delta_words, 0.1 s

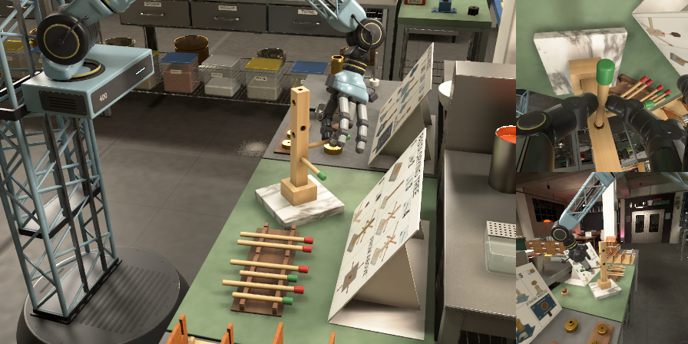R 176 688 1353, -33 85 -41, 43 -25 -86, 6, tips 0 -16 175, 30 94 177, 0 13 177, -30 94 176. Camera 872, -1 50 86, 100 2 0

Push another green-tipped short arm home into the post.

R left 7 near 3 tipaway 0 close 6t500509497i500500500m500486494r500500501
